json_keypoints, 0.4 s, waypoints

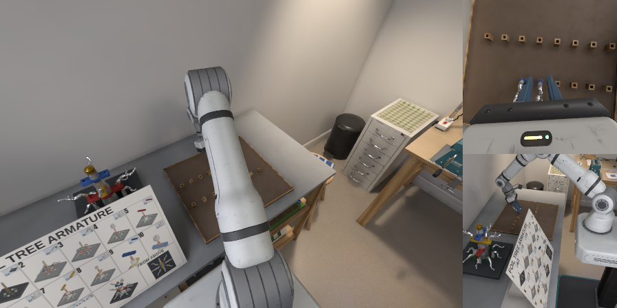R 554 -210 67, -45 -6 -89, -15 99 1, 28. Base. Camera -10 104 781, 57 -39 -72, -57 -82 0
{"arm": {"points": [608.8, -202.6, 173.8, 557.9, -233.5, 66.9, 550.6, -185.7, 67.5]}, "base": [0.0, 0.0, 0.000]}

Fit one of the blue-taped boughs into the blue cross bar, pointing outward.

{"arm": {"points": [609.3, -203.4, 150.8, 558.3, -234.0, 43.9, 551.2, -186.1, 44.5]}, "base": [0.1, 0.0, 0.000]}
